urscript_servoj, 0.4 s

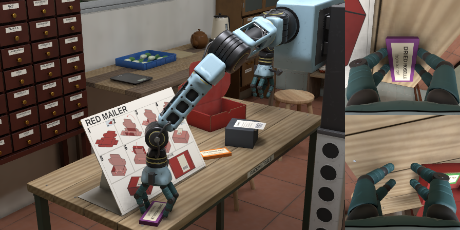R joints 54 78 -88 134 62 -66 -17, 308 -242 106, 2 10 -99, 22 97 10, 30, tips 18 -23 131, 19 23 131, -19 23 131, -19 -23 131. L joints 90 92 -148 65 117 -39 -22, 209 688 17, -3 8 -100, -96 -28 0, 51, tips 18 33 131, 19 -34 131, -19 -34 131, -19 34 131. Torso joints 774. Base. Camera -545 1693 739, 54 -78 -33, -83 -56 -1
servoj([0.9452, 1.3674, -1.5393, 2.3354, 1.0889, -1.1529, -0.3048]) # right
rq_move(188) # right
set_thumb([0.018, -0.023, 0.131]) # right
set_index([0.019, 0.023, 0.131]) # right
set_middle([-0.019, 0.023, 0.131]) # right
set_ring([-0.019, -0.023, 0.131]) # right
servoj([1.5792, 1.6027, -2.5795, 1.1274, 2.0401, -0.6751, -0.3792]) # left
rq_move(139) # left
set_thumb([0.018, 0.033, 0.131]) # left
set_index([0.019, -0.034, 0.131]) # left
set_middle([-0.019, -0.034, 0.131]) # left
set_ring([-0.019, 0.034, 0.131]) # left
set_torso([0.774])
set_base([0.000, 0.000, 0.0000])

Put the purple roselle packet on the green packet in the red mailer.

servoj([0.9449, 1.3692, -1.5396, 2.3377, 1.0879, -1.1529, -0.3041]) # right
rq_move(187) # right
set_index([0.019, 0.024, 0.131]) # right
set_middle([-0.019, 0.024, 0.131]) # right
servoj([1.6071, 1.7526, -2.3795, 1.2314, 1.7696, -0.8260, -0.2813]) # left
rq_move(175) # left
set_thumb([0.018, 0.026, 0.130]) # left
set_index([0.019, -0.023, 0.129]) # left
set_middle([-0.019, -0.023, 0.129]) # left
set_ring([-0.019, 0.024, 0.130]) # left
